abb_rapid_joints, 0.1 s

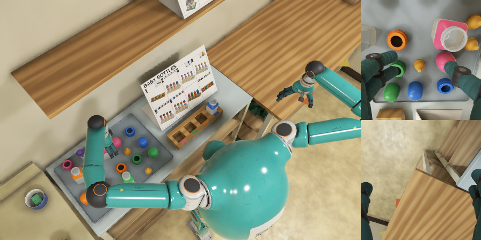R joints 85 146 -58 135 128 -96 -26, 151 -429 281, 0 0 -100, 75 66 0, 126, tips 0 -75 146, 12 74 147, -12 74 147. L joints 90 89 -81 97 -76 85 32, 440 412 156, -1 -1 -100, 99 10 -1, 62, tips 0 40 145, 12 -38 146, -12 -38 147. Torso joints 485. Base. Camera -221 445 1453, 41 -27 -87, -52 -85 2
T_ROB_R: MoveAbsJ [84.7,146.1,-57.9,135.5,128.1,-95.6,-26.3], vmax, fine, tool0;
T_ROB_R: g_MoveTo 126.1;
T_ROB_R: Set_thumb [0.0,-74.9,145.6];
T_ROB_R: Set_index [11.5,73.6,146.7];
T_ROB_R: Set_middle [-11.5,73.6,146.7];
T_ROB_L: MoveAbsJ [89.8,89.1,-81.3,96.6,-75.8,84.9,32.1], vmax, fine, tool0;
T_ROB_L: g_MoveTo 61.5;
T_ROB_L: Set_thumb [0.0,40.2,145.0];
T_ROB_L: Set_index [11.5,-38.4,146.5];
T_ROB_L: Set_middle [-11.5,-38.5,146.5];
Set_torso [485.5];
Set_base [0.0,0.0,0.0];

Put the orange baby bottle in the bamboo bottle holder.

T_ROB_R: MoveAbsJ [84.6,146.0,-57.9,135.5,128.1,-95.6,-26.3], vmax, fine, tool0;
T_ROB_L: MoveAbsJ [87.9,92.1,-82.3,89.3,-75.4,84.5,20.7], vmax, fine, tool0;
T_ROB_L: g_MoveTo 61.7;
T_ROB_L: Set_thumb [0.0,40.5,145.1];
T_ROB_L: Set_index [11.5,-38.7,146.5];
T_ROB_L: Set_middle [-11.5,-38.8,146.5];
